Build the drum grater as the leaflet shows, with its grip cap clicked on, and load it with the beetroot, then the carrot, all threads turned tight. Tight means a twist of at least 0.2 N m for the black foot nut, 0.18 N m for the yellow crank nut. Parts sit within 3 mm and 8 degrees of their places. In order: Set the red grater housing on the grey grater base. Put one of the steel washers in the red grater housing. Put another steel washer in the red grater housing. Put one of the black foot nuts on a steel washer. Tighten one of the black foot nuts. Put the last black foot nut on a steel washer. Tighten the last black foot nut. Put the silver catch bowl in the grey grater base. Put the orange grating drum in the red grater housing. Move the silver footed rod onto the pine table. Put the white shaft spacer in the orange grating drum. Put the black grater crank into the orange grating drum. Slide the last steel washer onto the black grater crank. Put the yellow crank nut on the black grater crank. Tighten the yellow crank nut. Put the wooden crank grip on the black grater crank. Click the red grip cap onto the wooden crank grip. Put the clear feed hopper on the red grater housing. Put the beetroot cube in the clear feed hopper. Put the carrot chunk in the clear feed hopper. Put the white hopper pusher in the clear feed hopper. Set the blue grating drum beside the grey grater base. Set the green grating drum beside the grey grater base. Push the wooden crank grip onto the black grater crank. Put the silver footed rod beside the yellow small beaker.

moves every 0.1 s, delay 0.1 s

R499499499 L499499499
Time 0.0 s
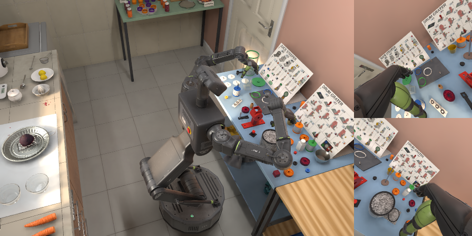C546 R649818548500600500592500539096t515488623i521606624m504606625r487607622l472604602e626800468 L621821661500600500407500463096t515512623i521394624m504394625r487393622l472396602e540812681

hold
Li501500500r500511501l500502501
Li502500500m501500500r500542494l502524507
Li502500500m502500500r502563467l506554496
Lr503550448l507561468
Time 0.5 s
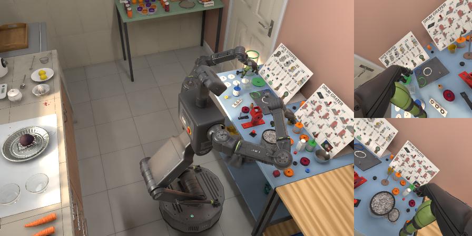C546 R649818548500600500592500538096t515488623i521606624m504606625r487607622l472604602e626800468 L621821661499600500407500463096t515512623i523395624m505394625r488438613l474424609e540812681

Ll505538455
R499499500 Ll501511465
Ll500500486
Lt500499500i501501500m500501500r500500495l500499494
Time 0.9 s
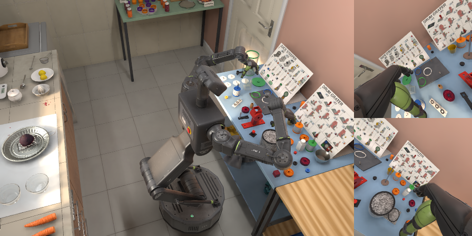C546 R649818548500600500592500538096t515488623i521606624m504606625r487607622l472604602e626800468 L621821661499600500407500463096t515512623i523394624m506394625r490460571l478462563e540812681

L502505488t500488501i501515501m500512500
L506514471500501500500i500515501
L509521458t500487501i500511500m500512500
L510523455500502500500t500495500m500505500
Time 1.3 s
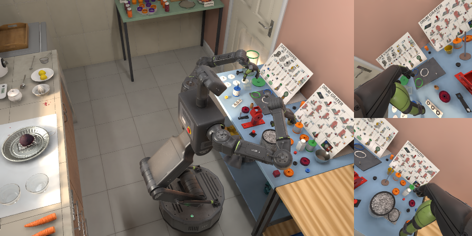C546 R649818549500600500592500538096t515488623i521606624m504606625r487607622l472604602e626800468 L624826651499600500407499463077t515500624i524409625m506406625r490460566l479461560e545815679

L510522455m501500500
L510522456500502500500t500492500i500504500m500503500r500499499l500500499
L510522456t500499500i500500501m500502500r500499500
L509523456500501500500i500499500
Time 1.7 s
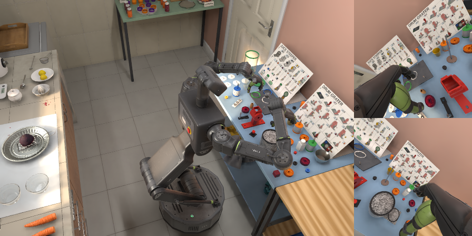C546 R649818548500600500592500538096t515488623i521606624m504606625r487607622l472604602e626800468 L629836631499600500406500466068t515494624i524412625m506410625r490460566l478461559e556820673

L509523456500501500500e525508481
L510522456500502499500t500501500e525510478
L507515467e518508483
L502507485
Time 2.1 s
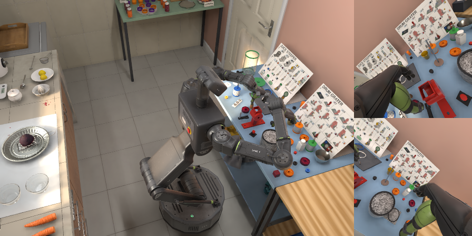C546 R649818548500600500592500538096t515488623i521606624m504606625r487607622l472604602e626800468 L633845614500600501405500468071t515496624i524410625m506410625r490459566l478461559e567824664

hold
hold
hold
hold
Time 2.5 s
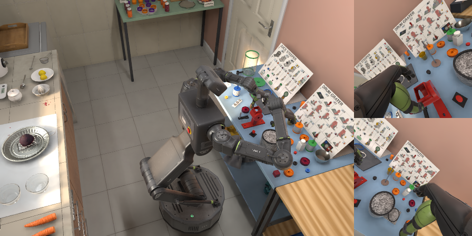C546 R649818548500600500592500538096t515488623i521606624m504606625r487607622l472604602e626800468 L633846613500600500405500468071t515496624i524410625m506410625r490459566l478461559e567824664

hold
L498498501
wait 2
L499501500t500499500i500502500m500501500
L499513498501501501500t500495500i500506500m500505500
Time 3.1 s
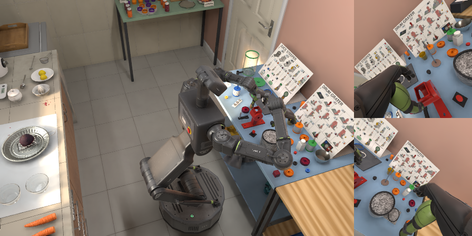C546 R649818548500600500592500538096t515488623i521606624m504606625r487607622l472604602e626800468 L633846613500600500405500468071t515496624i524410625m506410625r490459566l478461559e567824664

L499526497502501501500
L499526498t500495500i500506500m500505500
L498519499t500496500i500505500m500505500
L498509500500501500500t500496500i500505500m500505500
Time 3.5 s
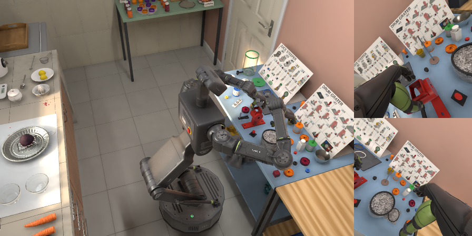C546 R649818548500600500592500538096t515488623i521606624m504606625r487607622l472604602e626800468 L633855612499600502405500469060t515491624i524417625m506415625r490459566l478461559e565829663

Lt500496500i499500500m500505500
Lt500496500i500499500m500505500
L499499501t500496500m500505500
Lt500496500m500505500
